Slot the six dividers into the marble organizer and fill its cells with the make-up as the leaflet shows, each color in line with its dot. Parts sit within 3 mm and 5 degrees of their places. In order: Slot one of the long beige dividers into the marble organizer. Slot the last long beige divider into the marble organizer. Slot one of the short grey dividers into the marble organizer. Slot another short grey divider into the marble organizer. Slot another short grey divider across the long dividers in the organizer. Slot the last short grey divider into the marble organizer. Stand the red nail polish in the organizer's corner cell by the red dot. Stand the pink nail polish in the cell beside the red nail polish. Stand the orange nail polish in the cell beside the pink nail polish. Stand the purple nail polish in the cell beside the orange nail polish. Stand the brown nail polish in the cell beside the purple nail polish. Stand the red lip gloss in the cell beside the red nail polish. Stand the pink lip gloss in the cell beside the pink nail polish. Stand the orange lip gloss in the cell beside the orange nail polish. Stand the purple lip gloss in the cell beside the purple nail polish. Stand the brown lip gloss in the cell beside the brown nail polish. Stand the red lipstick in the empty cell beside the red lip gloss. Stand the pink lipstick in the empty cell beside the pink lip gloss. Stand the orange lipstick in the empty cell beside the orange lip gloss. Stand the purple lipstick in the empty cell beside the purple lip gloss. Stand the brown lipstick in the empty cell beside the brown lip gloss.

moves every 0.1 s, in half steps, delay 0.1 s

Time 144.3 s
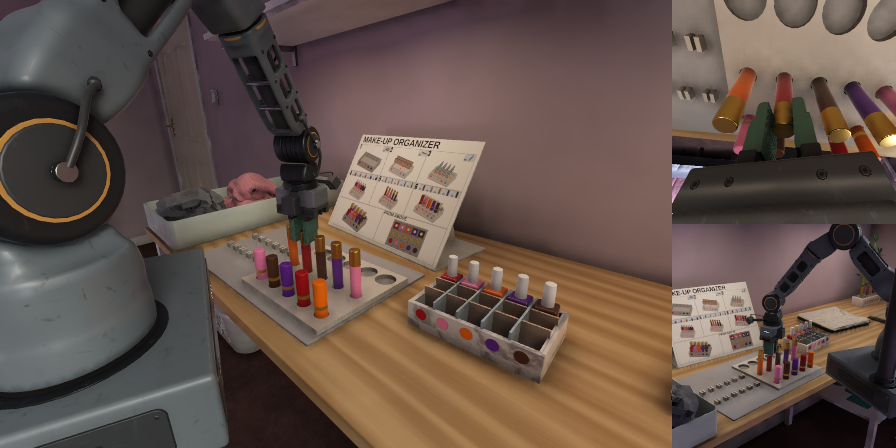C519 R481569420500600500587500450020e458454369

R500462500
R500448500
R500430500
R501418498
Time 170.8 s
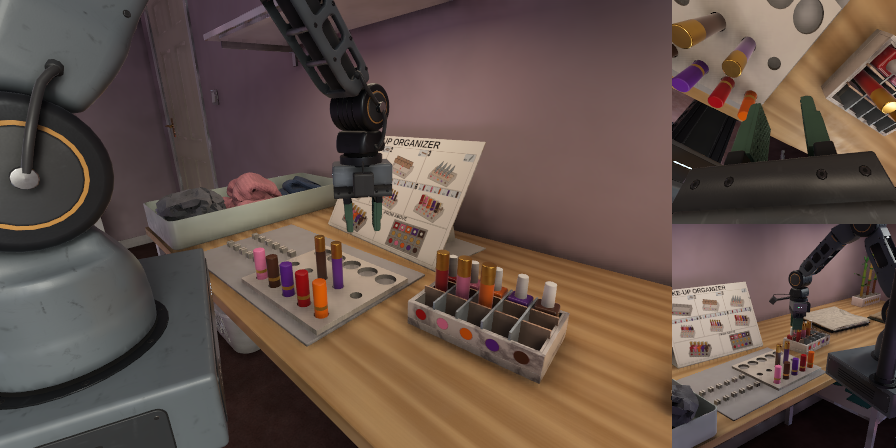C519 R508553393501600499600499500035e466444349

R450518529
R466522519
R481524511
R492520504
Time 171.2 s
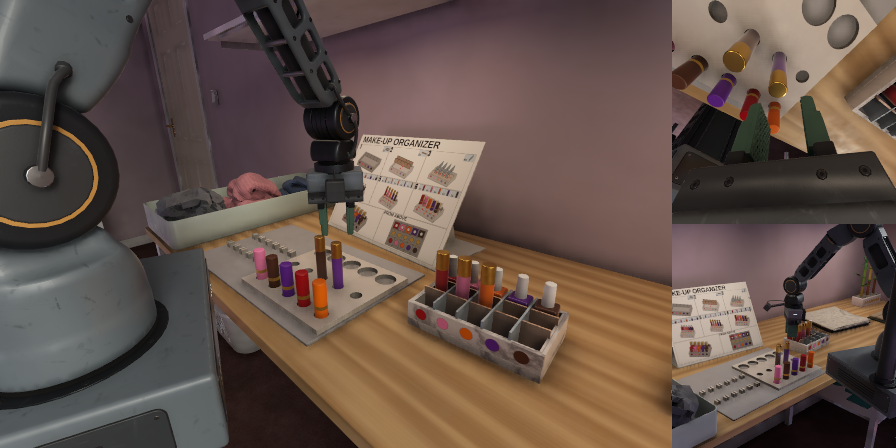C519 R499557398500600499600500500035e463444353

R499514502
hold
hold
hold
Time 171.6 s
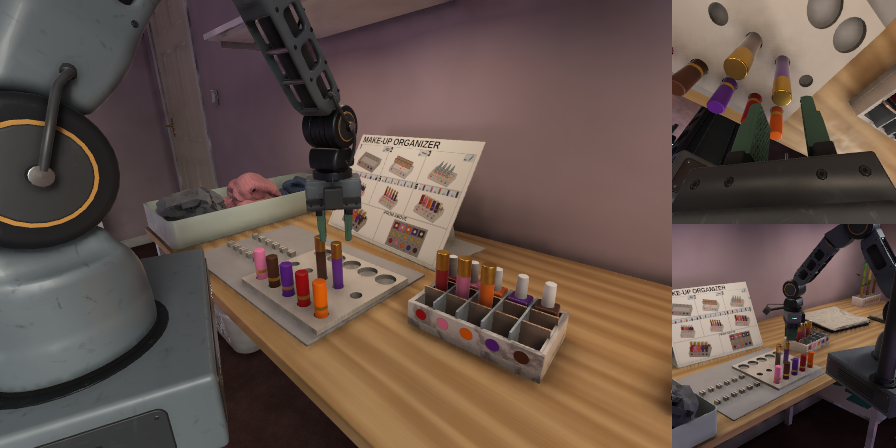C519 R498560399500600499600500500035e464446355

R500510500
R500522500
R500532500
R500536500
R500530500
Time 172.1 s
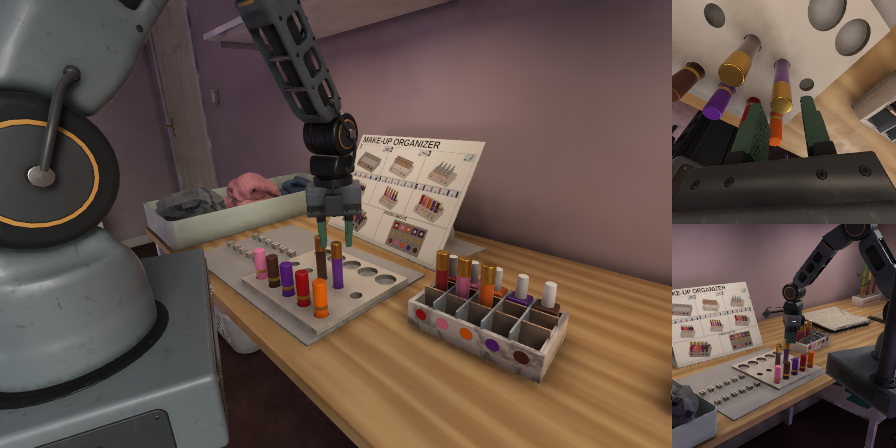C519 R498564399500600499600500500035e465447357

R500518500
R500508500
hold
hold
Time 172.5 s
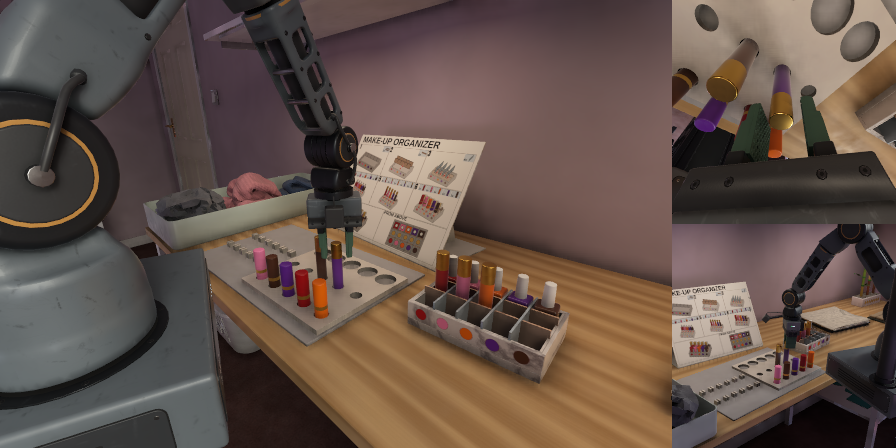C519 R498569399500600499600500500035e467450359

hold
R500500500500500500465
hold
hold
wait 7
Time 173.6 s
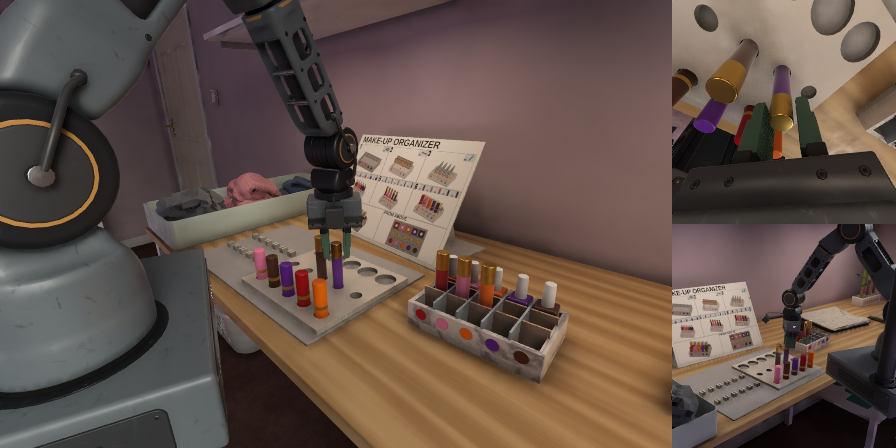C519 R498569399500600499600500500021e467450359

hold
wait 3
R500490500
R500480500
R501464498
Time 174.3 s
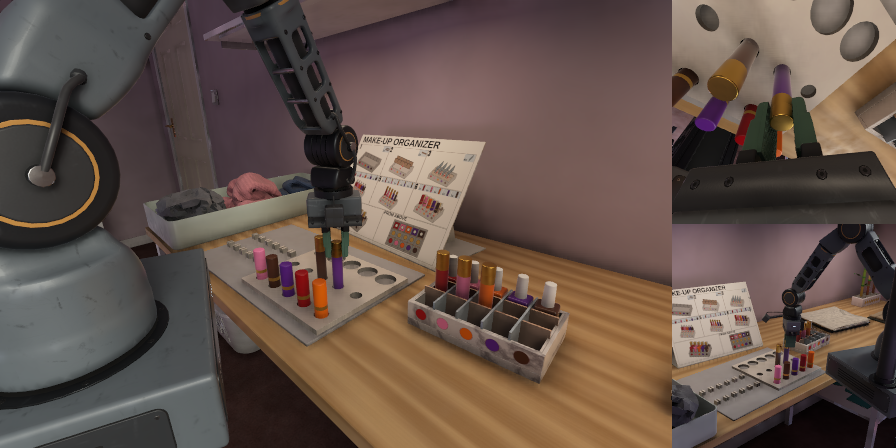C519 R498567399500600499600500500020e467449359

R505450497
R518434487
R535428479
R555430467
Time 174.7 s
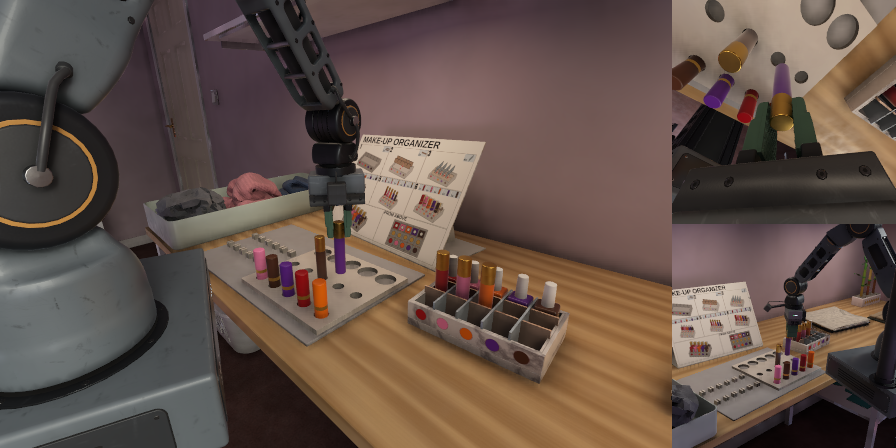C519 R501556397500600500600500500020e463445353

R568438457
R579446450
R586456448
R590464446
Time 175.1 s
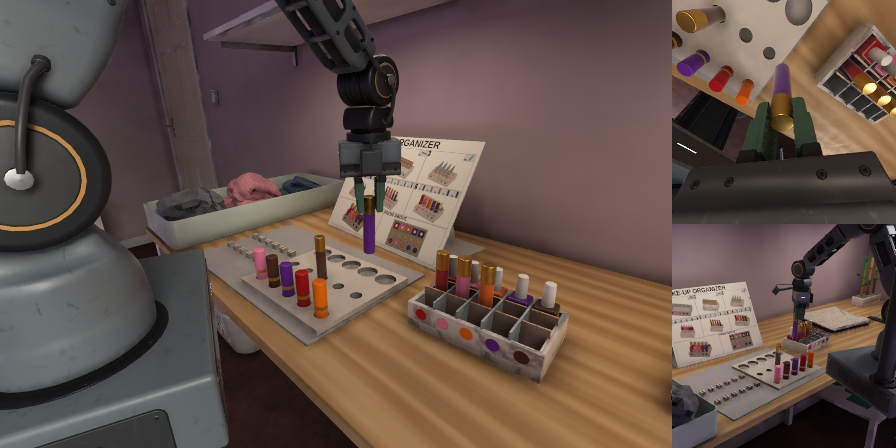C519 R516543388500600500600500500020e464441345

R588470445
R588474445
R591476445
R591480445
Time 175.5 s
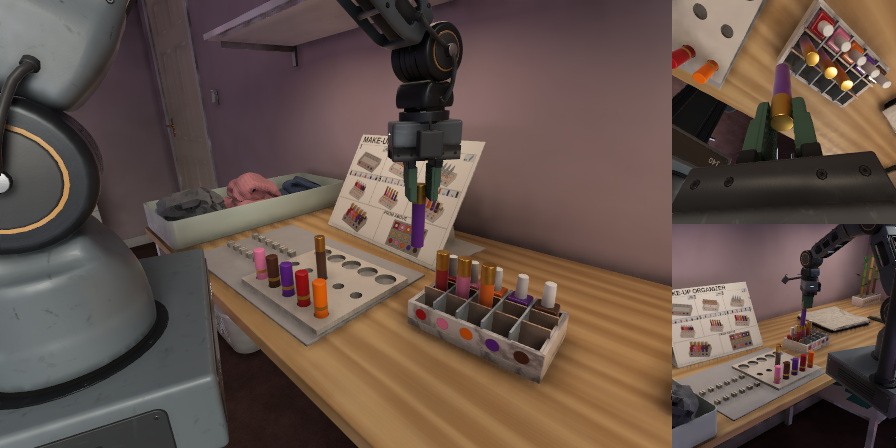C519 R534537376500600499600500500020e470442340

R589482444
R584488447
R577492452
R564500462
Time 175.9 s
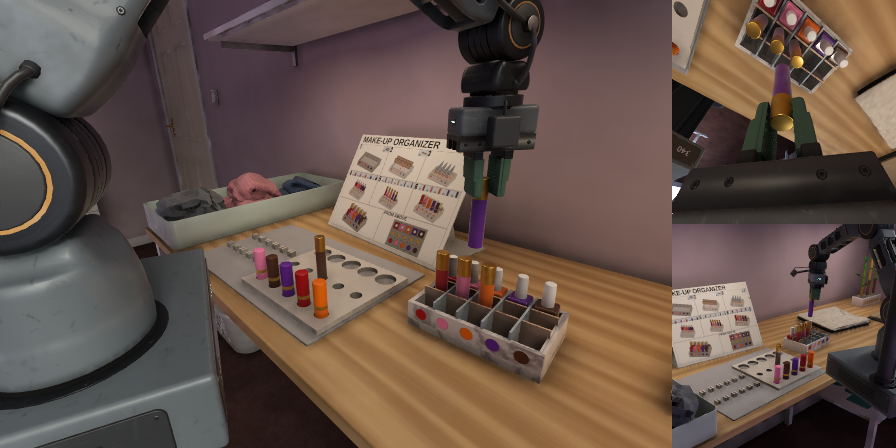C519 R553533364500600499600500500020e480447337

R551508469
R534514481
R520518488
R509516495
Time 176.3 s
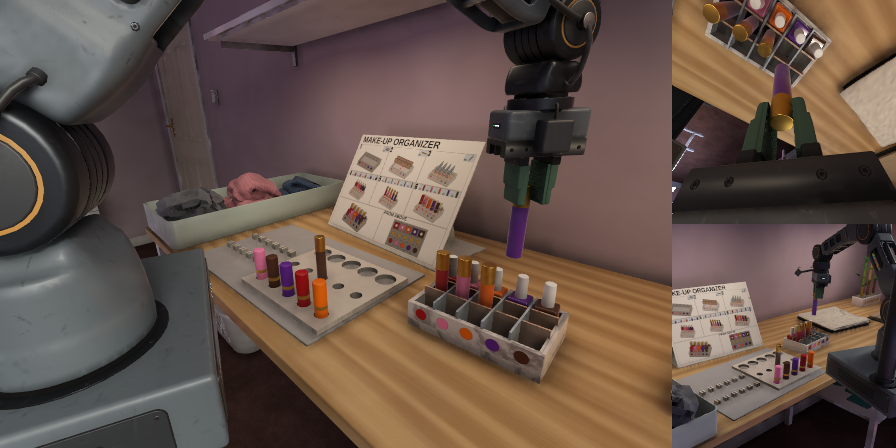C519 R562535359500600499600500500020e487452335

R503512497
R500506500
hold
hold
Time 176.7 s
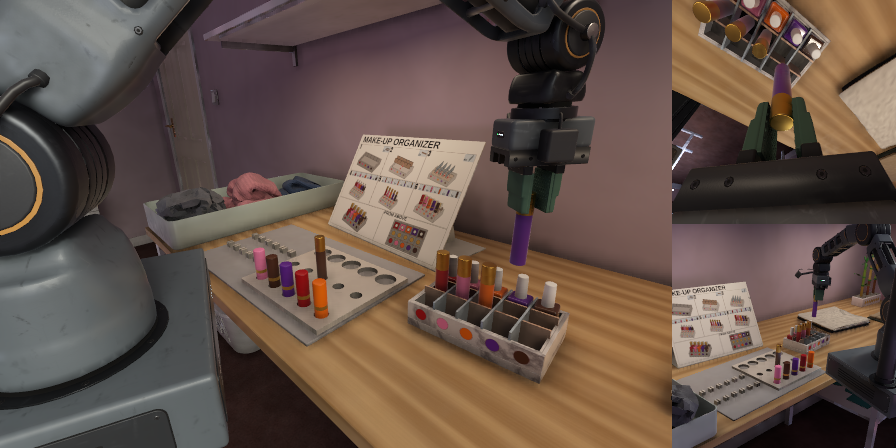C519 R563537358500600499600500500020e488453335

hold
R500512500
R500526500
R500546500
R500560500
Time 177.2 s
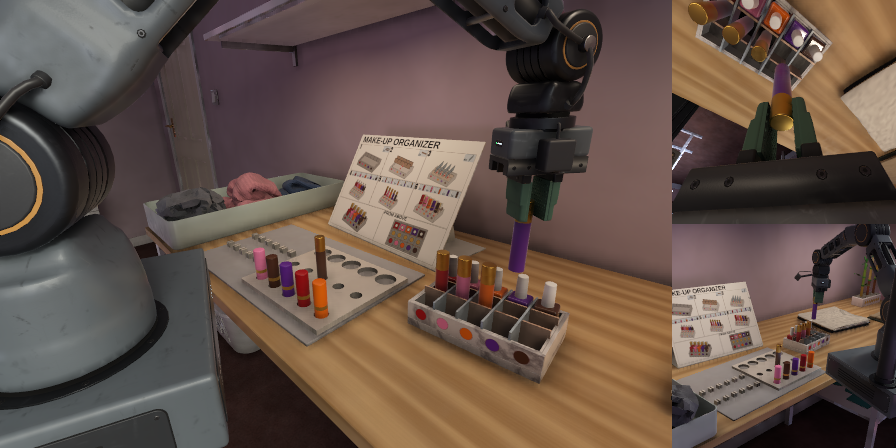C519 R563541358500600499600500500020e489454336

R500572500
R500574500
R498572499
R500564500
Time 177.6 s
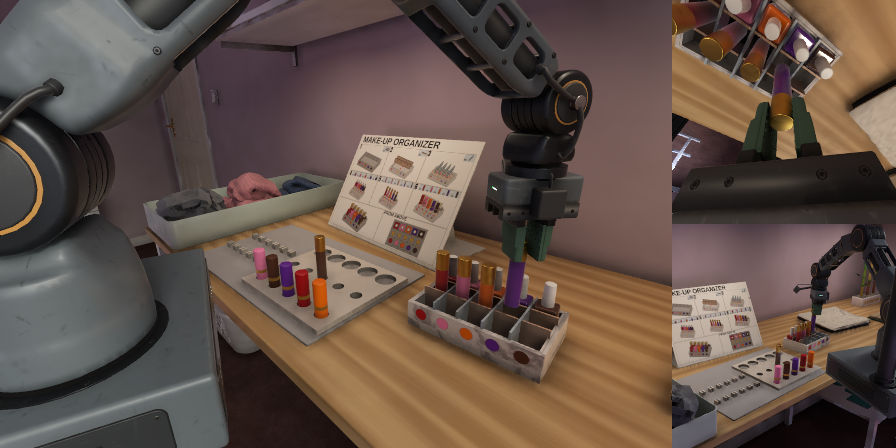C519 R563554358500600499600500500020e494460337

R500548500
R500532500
R500520500
R500512500
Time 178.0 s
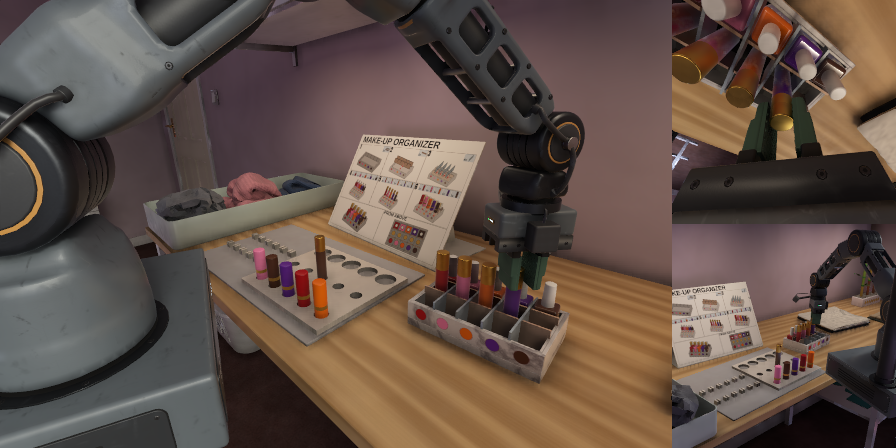C519 R563566358500600499600500500020e497465338

hold
R500502500
hold
hold
R500502500500500500515
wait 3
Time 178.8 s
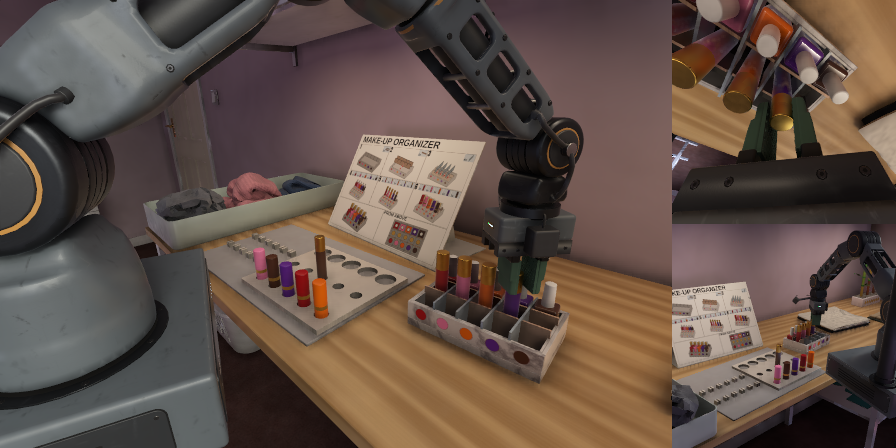C519 R563567358500600499600500500020e498465339

hold
hold
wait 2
R500490500
R500480500
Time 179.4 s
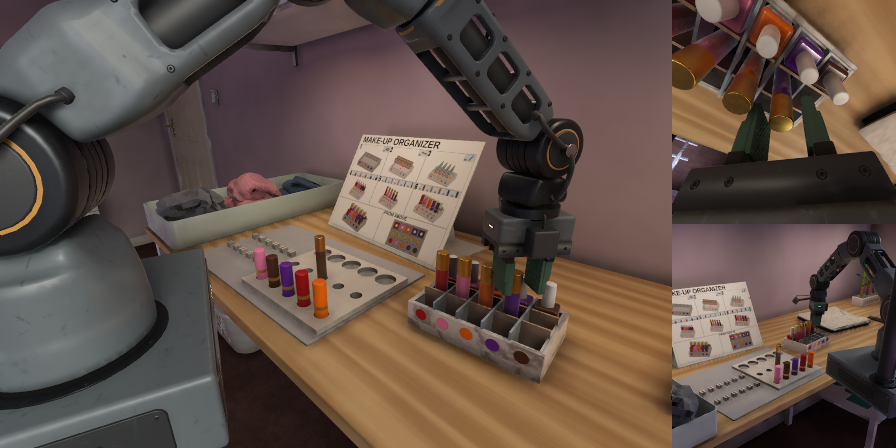C519 R563567358500600499600500500035e498465339

R498468499
R495462503
R483464512
R467472522
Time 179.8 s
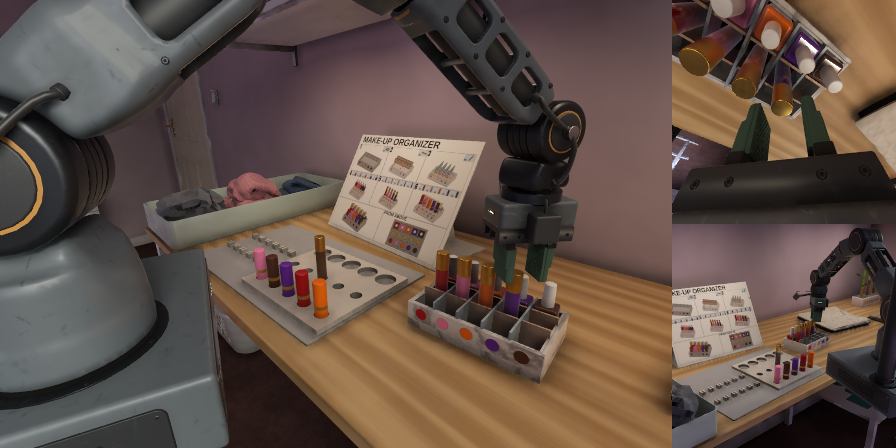C519 R562561358500600499600500500035e496462338

R448478535
R432482546
R420486554
R414488559
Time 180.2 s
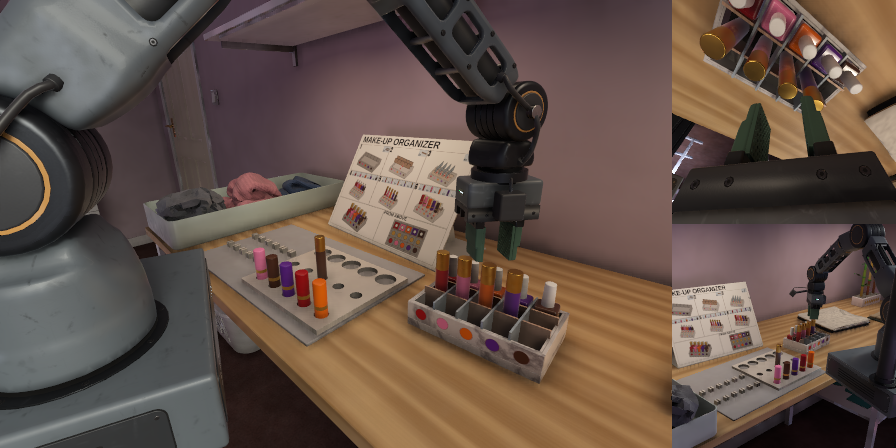C519 R552556365500600499600500500035e488455340

R411490559
R411492559
R411494559
R413494560
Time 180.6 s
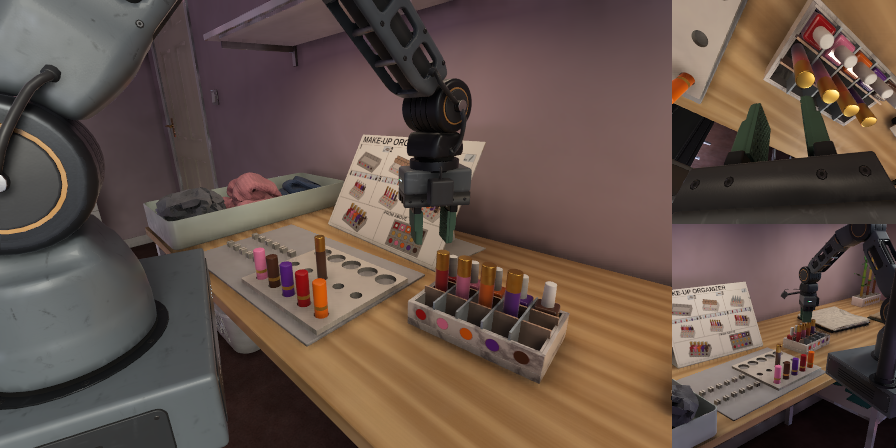C519 R534554378500600499600500500035e478448345

R411496559
R410496561
R411498562
R413502560
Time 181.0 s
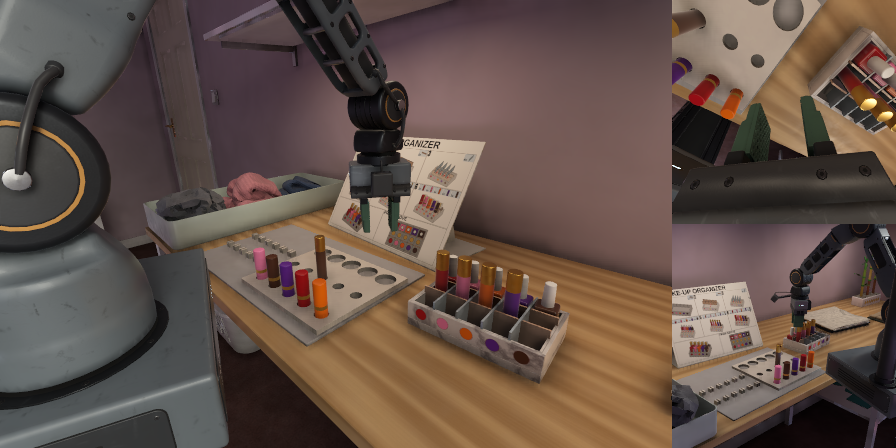C519 R515553391501600499600499500035e468445349

R416506556
R426508551
R440514542
R454520532
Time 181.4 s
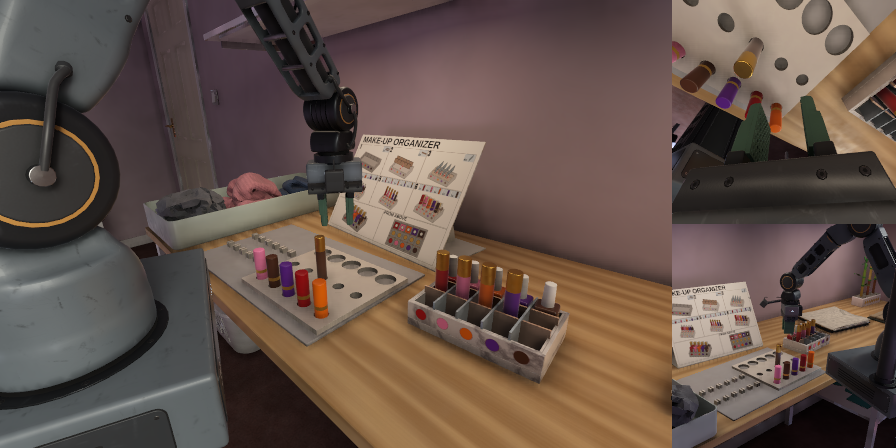C519 R497554403501600499600499500035e461444354

R470522522
R483524512
R493520505
R497512500
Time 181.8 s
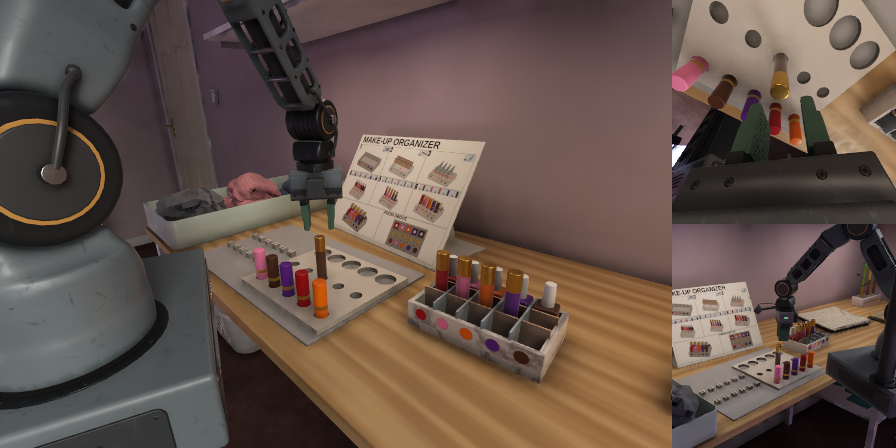C519 R490558408500600499600500500035e460446358

R500506500
hold
hold
hold
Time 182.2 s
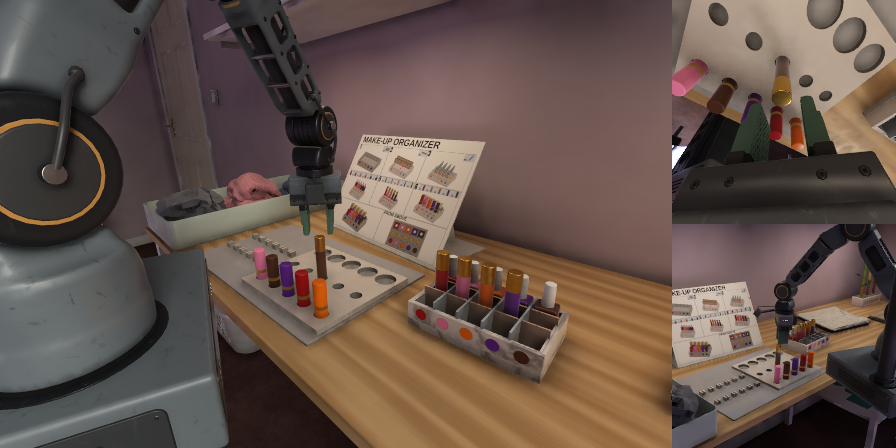C519 R490560408500600499600500500035e460447359

R500510500
R500522500
R500532500
R500534500
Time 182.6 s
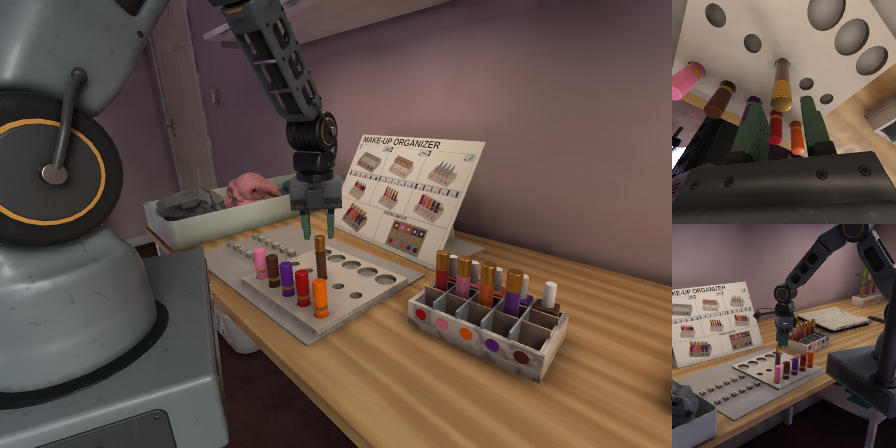C519 R490563408500600499600500500035e461448361

R500528500
R500520500
hold
hold
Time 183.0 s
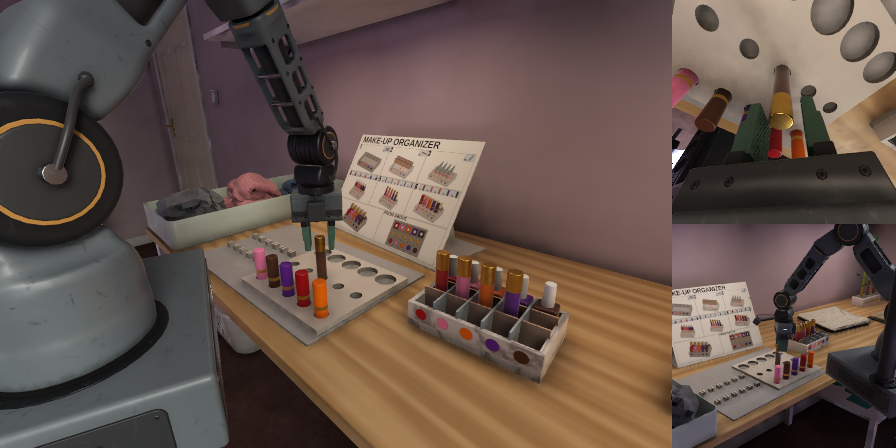C519 R490569408500600499600500500035e463451364

hold
R498500499500500500465
hold
hold
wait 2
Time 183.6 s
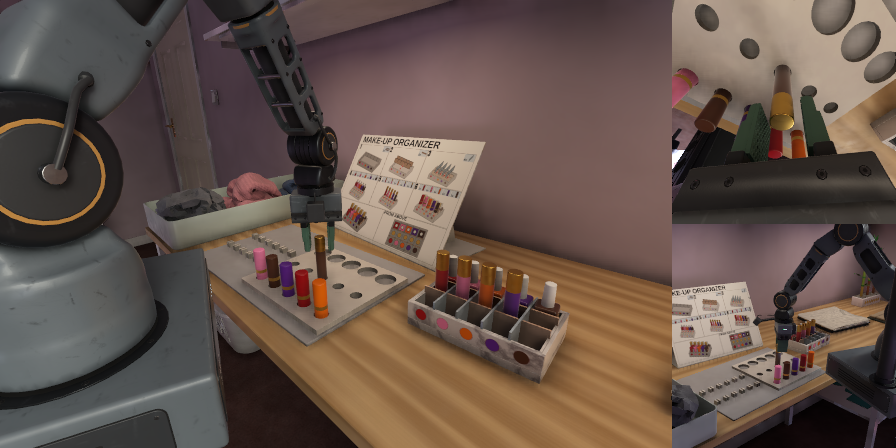C519 R490569408500600499600500500032e463451364

hold
hold
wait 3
R501492498
R501482498
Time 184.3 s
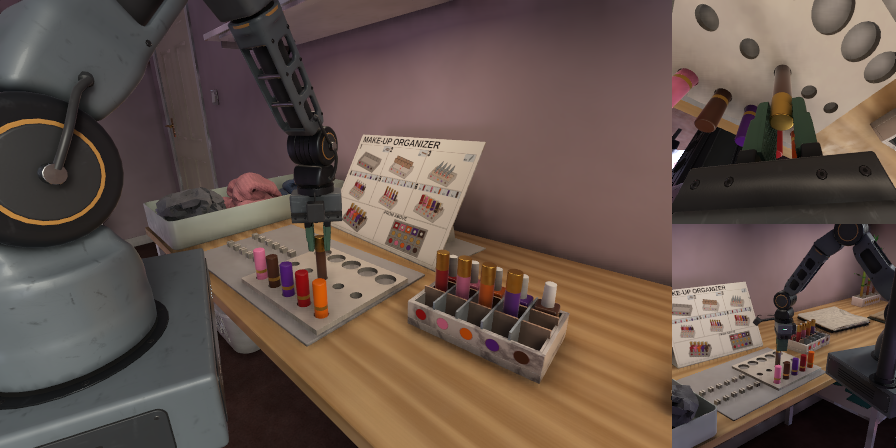C519 R490569408500600499600500500020e463451364

R504466498
R508454496
R523444485
R540442470
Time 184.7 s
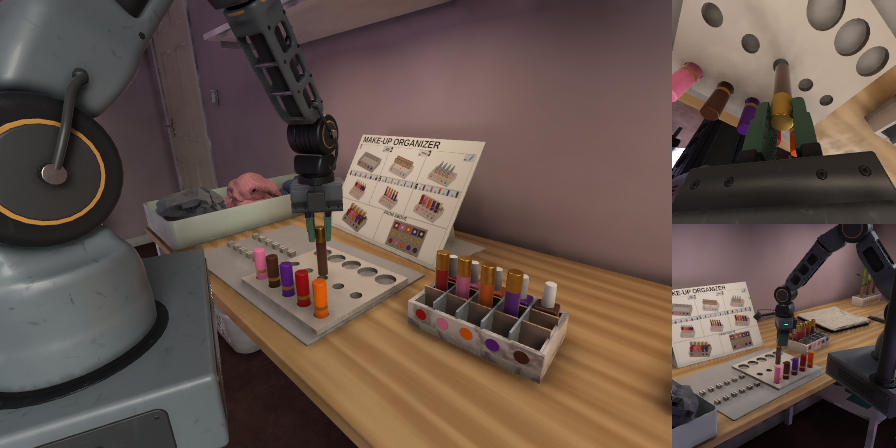C519 R490562408500600499600500500020e461448360

R558444460
R570448451
R577454446
R581460445
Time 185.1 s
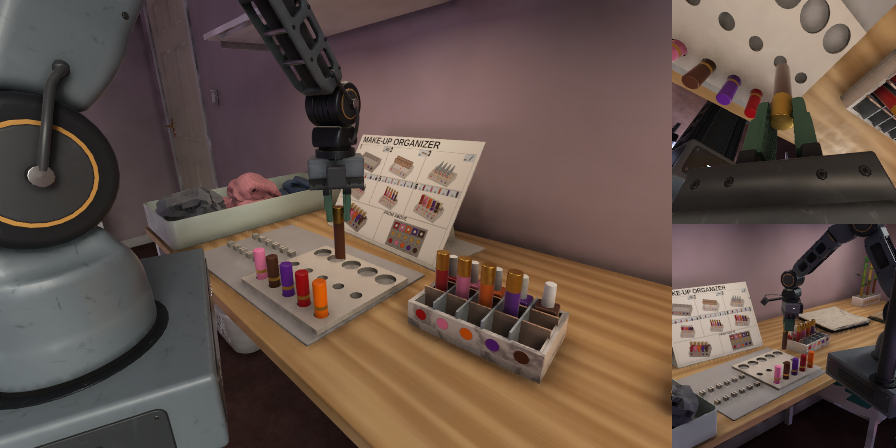C519 R502550400500600500600500500020e462443351

R582464443
R583468441
R583468441
R583470441
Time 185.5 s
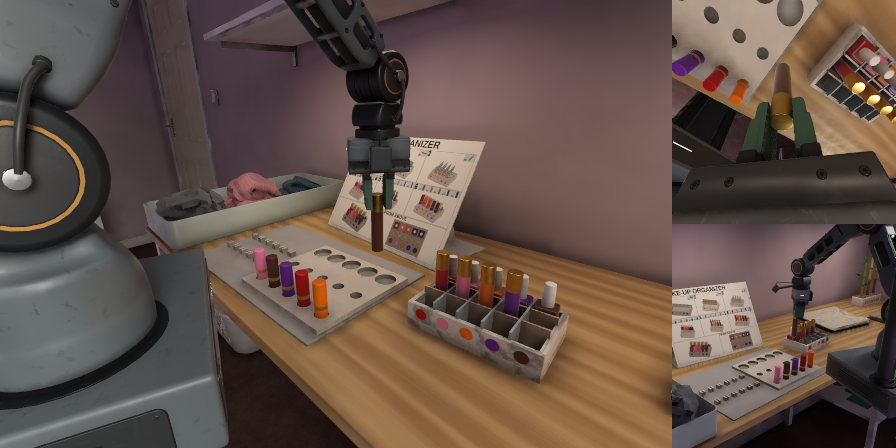C519 R519542387500600500600500500020e466442344

R585470443
R585470443
R583472441
R583472441
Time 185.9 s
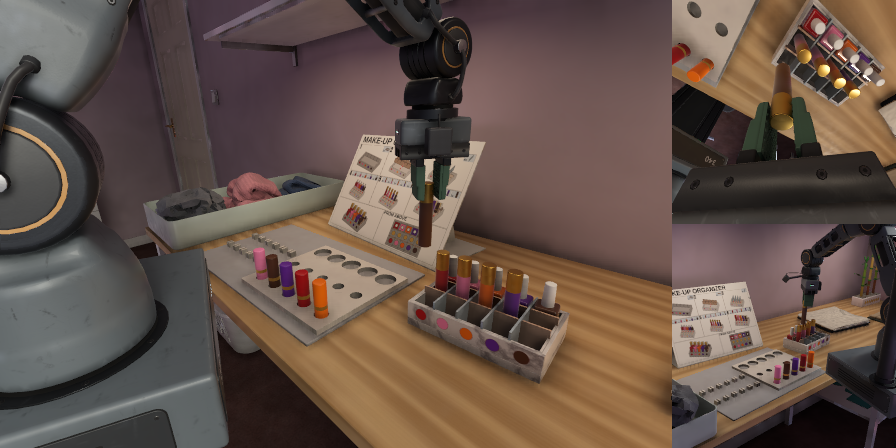C519 R537536375500600499600500500020e472443339

R583476441
R583480441
R582488443
R577498446
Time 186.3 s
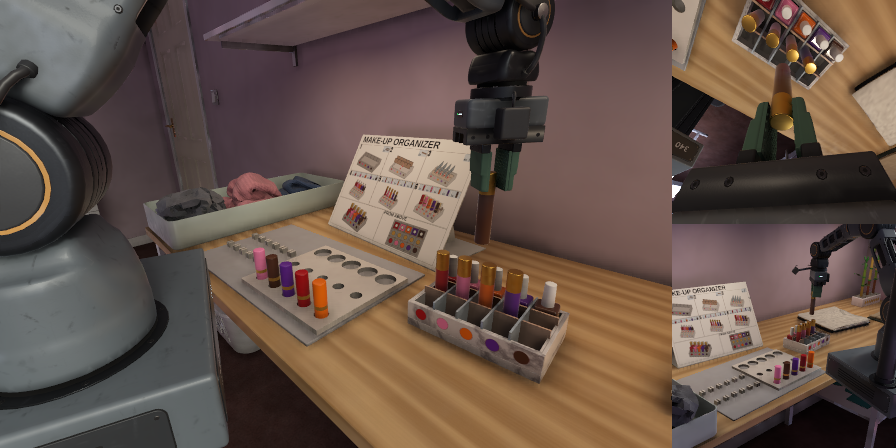C519 R554531362500600499600500500020e481447336

R561512457
R545522467
R528528481
R515528491
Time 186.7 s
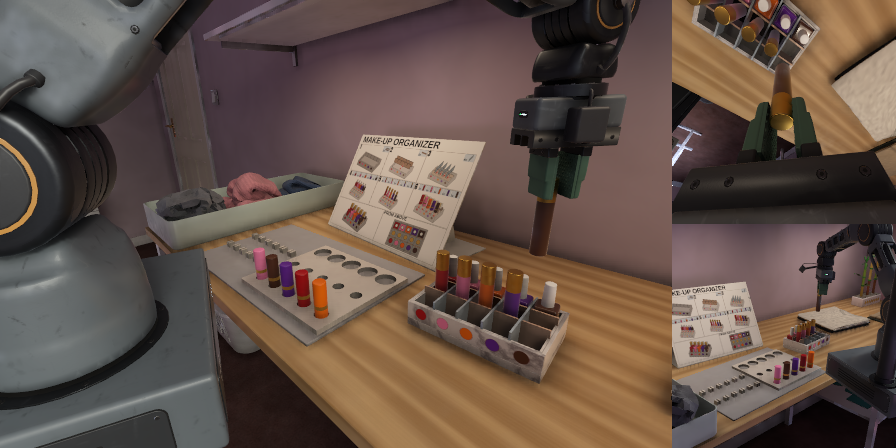C519 R567532353499600499600501500020e490454333

R505522497
R501514498
hold
hold
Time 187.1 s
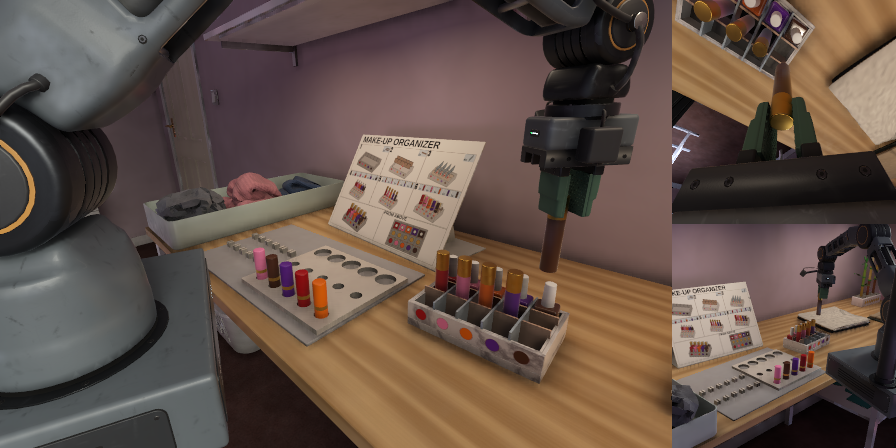C519 R570537351500600499600500500020e492457333

hold
R500512500
R500526500
R500546500
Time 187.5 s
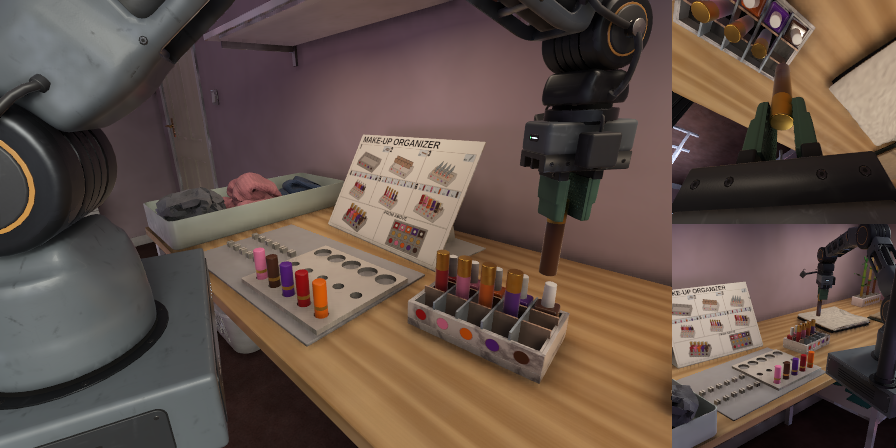C519 R570539351500600499600500500020e493457333

R500560500
R500572500
R500574500
R500572500
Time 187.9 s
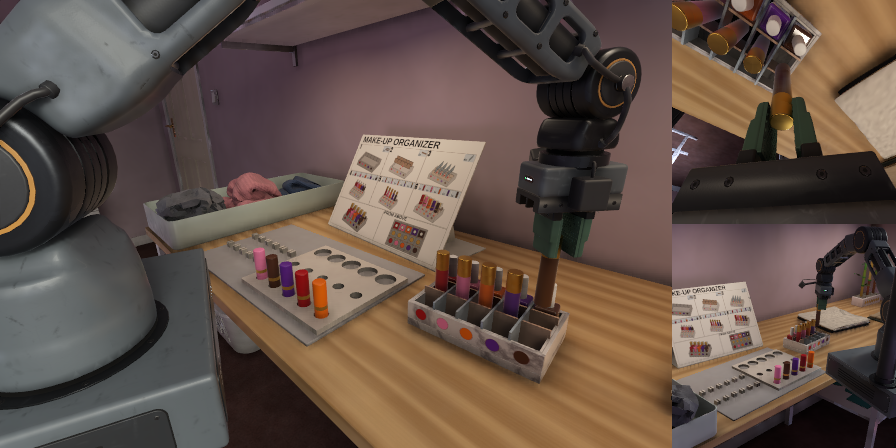C519 R570552351500600499600500500020e496461334

R500564500
R500548500
R498532499
R498520499
